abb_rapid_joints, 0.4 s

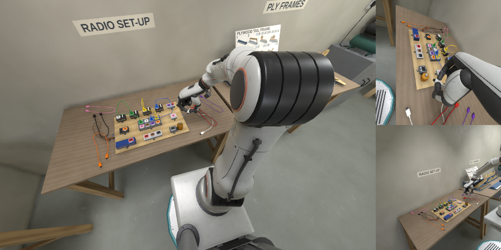R joints 16 5 118 -121 -69 106, 503 8 144, -12 0 -99, 54 84 -6, 0, tips 24 51 154, 26 81 156, 9 64 89, -14 60 80, -31 59 72. Torso joints 508. Base. Camera 12 138 715, 57 -14 -81, -25 -97 0
MoveAbsJ [15.5,4.8,117.8,-120.8,-69.2,106.4], vmax, fine, tool0;
g_MoveTo 0.0;
Set_thumb [24.5,51.2,154.1];
Set_index [25.7,81.0,156.1];
Set_middle [9.2,64.0,88.8];
Set_ring [-14.4,60.1,79.8];
Set_little [-31.1,59.2,72.2];
Set_torso [507.8];
Set_base [0.0,0.0,0.0];

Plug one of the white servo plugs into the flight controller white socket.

MoveAbsJ [9.2,18.4,102.3,-117.5,-85.4,104.7], vmax, fine, tool0;
Set_thumb [25.0,58.3,150.9];
Set_index [26.8,73.4,152.5];
Set_middle [9.2,64.0,88.7];
Set_ring [-14.7,60.5,79.3];
Set_little [-30.6,59.1,72.3];
Set_base [0.0,-0.1,0.0];
